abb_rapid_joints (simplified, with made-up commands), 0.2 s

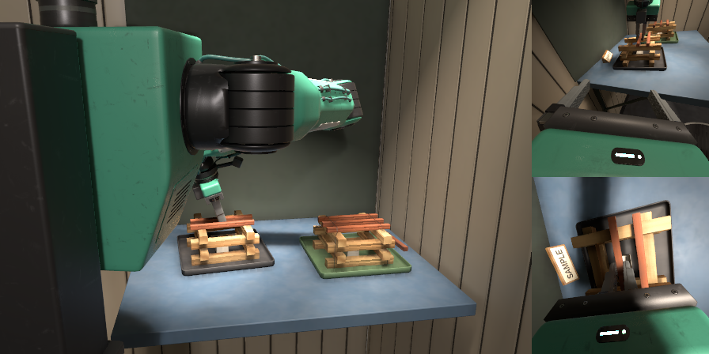R joints 87 23 -108 102 -111 84 -25, 567 -100 107, 19 -25 -95, -94 -32 -10, 12. L joints -23 49 -4 121 111 -30 88, 446 243 113, 57 -79 -24, -81 -49 -30, 110. Torso joints 712. Base. Camera -540 -314 510, 96 8 -25, 8 -100 0
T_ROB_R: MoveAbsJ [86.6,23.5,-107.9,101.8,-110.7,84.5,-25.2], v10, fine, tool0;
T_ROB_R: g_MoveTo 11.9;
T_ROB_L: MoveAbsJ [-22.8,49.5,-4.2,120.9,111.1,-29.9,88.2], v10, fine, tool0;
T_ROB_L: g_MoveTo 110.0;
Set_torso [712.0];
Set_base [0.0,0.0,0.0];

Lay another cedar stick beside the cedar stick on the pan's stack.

T_ROB_R: MoveAbsJ [86.3,23.4,-108.0,101.7,-111.0,84.3,-25.1], v10, fine, tool0;
T_ROB_R: g_MoveTo 0.0;
T_ROB_L: MoveAbsJ [-22.6,49.5,-4.3,120.8,111.1,-29.9,88.2], v10, fine, tool0;
Set_base [0.1,0.1,0.0];
